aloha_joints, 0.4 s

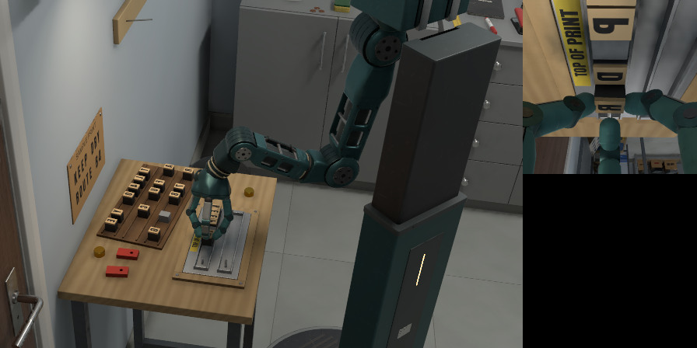R joints -68 3 115 -9 -85 -122, 184 370 58, -32 30 -90, -92 -32 22, 19, tips 0 -22 152, 19 11 152, -9 5 148. Torso joints 746. Base. Camera -946 1174 1239, 62 -53 -58, -61 -79 7
[-1.189, 0.048, 2.004, -0.165, -1.480, -2.133, 0.13, 0.000, -0.022, 0.152, 0.019, 0.011, 0.152, -0.009, 0.005, 0.148, 0.746, 0.000, 0.000, 0.000]

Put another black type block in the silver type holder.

[-1.173, 0.034, 1.971, -0.154, -1.431, -2.145, 0.03, 0.000, -0.015, 0.149, 0.010, 0.005, 0.148, -0.009, 0.005, 0.147, 0.746, 0.000, 0.000, 0.000]
